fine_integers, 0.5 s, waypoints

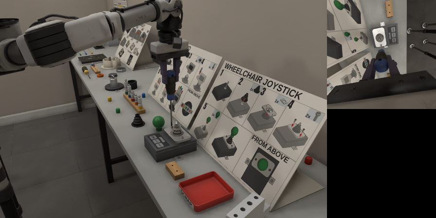R 665 -289 240, 0 1 -100, -99 13 1, 31. Base. Camera 172 -988 541, 50 75 -43, 82 -57 -4
66550,-28922,23980,-20766,23569,121,3101,0,0,0

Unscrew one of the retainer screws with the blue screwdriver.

66624,-28817,23978,-5661,30843,202,2244,4,5,0
